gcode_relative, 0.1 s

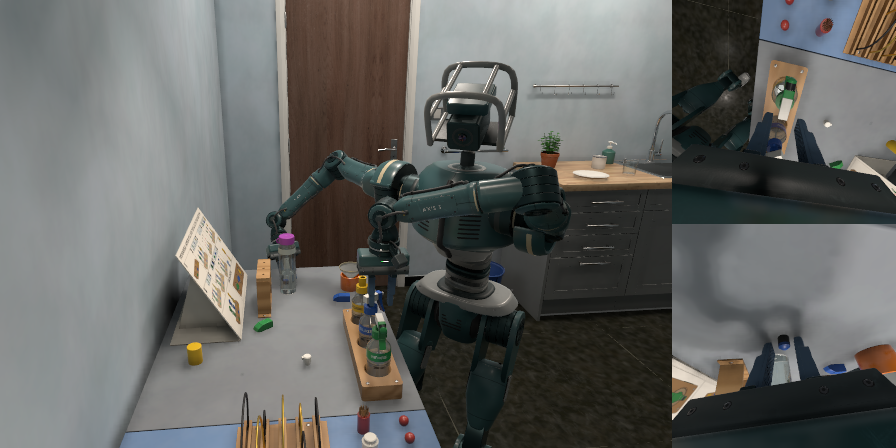R 151 -561 19, 25 51 -82, -90 43 -1, 28. L 414 -15 223, 0 -1 -100, 69 -73 1, 32. Base. Camera 1259 517 753, -74 -58 -33, -62 79 1

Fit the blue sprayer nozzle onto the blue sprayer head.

T1 G91 G1 X0.0 Y0.0 Z0.0 A0.0 B0.0 C0.0 S0.3
